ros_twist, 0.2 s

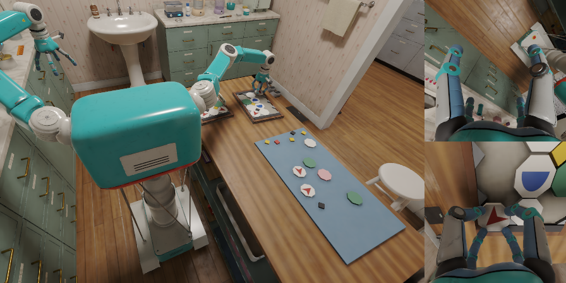R 300 -773 44, -1 0 -100, 76 65 0, 44, tips 0 -31 122, 29 0 122, 0 27 121, -30 0 122. L 499 282 274, 0 0 -100, 0 -100 0, 126, tips 0 73 123, 73 0 123, 0 -73 123, -73 0 123. Base. Camera -598 10 768, 60 -32 -74, -41 -91 6

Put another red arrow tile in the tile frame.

right_twist: {linear: {x: -0.002, y: 0.003, z: -0.002}, angular: {x: 0.00, y: 0.00, z: 0.00}}
right_gripper: {position: 0.029}
right_thumb: {thumb_x: 0.000, thumb_y: 0.000, thumb_z: 0.000}
right_index: {index_x: 0.000, index_y: 0.000, index_z: 0.000}
right_middle: {middle_x: 0.000, middle_y: 0.000, middle_z: 0.000}
right_ring: {ring_x: 0.000, ring_y: 0.000, ring_z: 0.000}
left_twist: {linear: {x: 0.000, y: 0.000, z: 0.000}, angular: {x: 0.00, y: 0.00, z: 0.00}}
left_gripper: {position: 0.126}
left_thumb: {thumb_x: 0.000, thumb_y: 0.000, thumb_z: 0.000}
left_index: {index_x: 0.000, index_y: 0.000, index_z: 0.000}
left_middle: {middle_x: 0.000, middle_y: 0.000, middle_z: 0.000}
left_ring: {ring_x: 0.000, ring_y: 0.000, ring_z: 0.000}
cmd_vel: {linear: {x: 0.000, y: 0.000}, angular: {z: 0.00}}
